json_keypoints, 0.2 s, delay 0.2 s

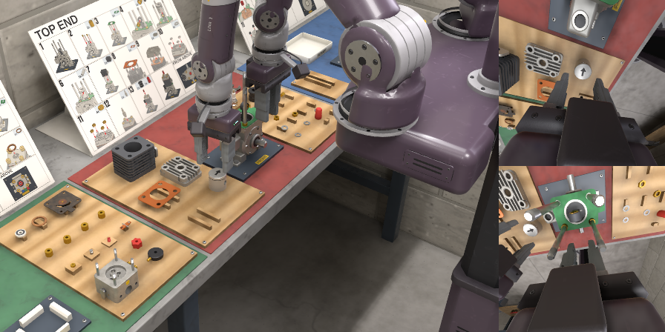R 383 -2 1000, 0 0 -100, 0 -100 0, 25. L 412 141 943, 0 -1 -100, -99 -13 0, 49. Base. Camera -291 1036 1771, 46 -66 -59, -82 -58 2
{"right": {"points": [383.3, -2.1, 1120.1, 383.3, 20.4, 1000.1, 383.1, -24.6, 1000.1]}, "left": {"points": [411.4, 142.4, 1063.3, 377.5, 136.9, 943.2, 446.2, 146.0, 943.4]}, "base": [0.0, 0.0, 0.000]}

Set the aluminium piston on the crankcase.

{"right": {"points": [380.6, -49.7, 1127.6, 380.5, -32.7, 1007.6, 380.5, -66.7, 1007.6]}, "left": {"points": [411.4, 134.7, 1034.7, 377.4, 129.3, 914.7, 446.1, 138.3, 914.8]}, "base": [-0.1, 0.1, 0.000]}
